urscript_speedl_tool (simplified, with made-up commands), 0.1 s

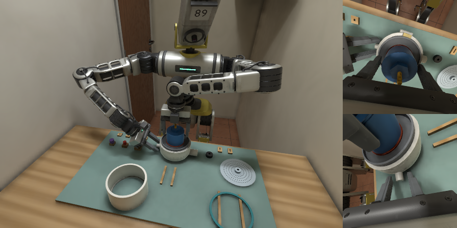R -62 545 601, 70 72 4, -20 25 -95, 36. L 21 457 584, 1 100 0, 99 -1 -16, 86. Base. Camera 583, 0 53 85, 100 -1 0

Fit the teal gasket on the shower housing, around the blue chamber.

right: speedl(in_tool([0.010, -0.005, -0.012, 0.00, 0.00, 0.00]), a=5)
right: rq_move(171)
left: speedl(in_tool([0.000, 0.003, -0.009, 0.00, 0.00, 0.00]), a=5)
left: rq_move(55)
set_base([0.000, 0.000, 0.00])
